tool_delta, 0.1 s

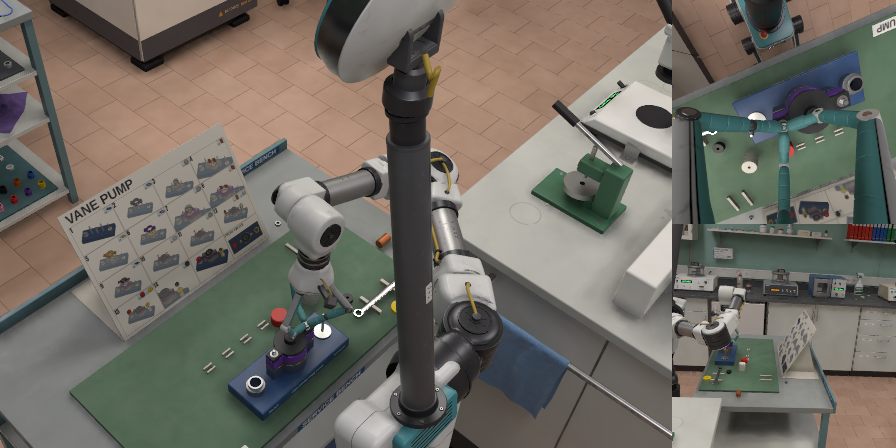R -4 1281 945, -6 100 -6, -100 -5 8, 7, tips 0 -9 167, 9 5 168, -9 5 168. Camera 1375, 3 72 70, 100 -5 0

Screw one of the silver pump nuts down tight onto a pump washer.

R500500501500500566493t500502499i495497497m504497497
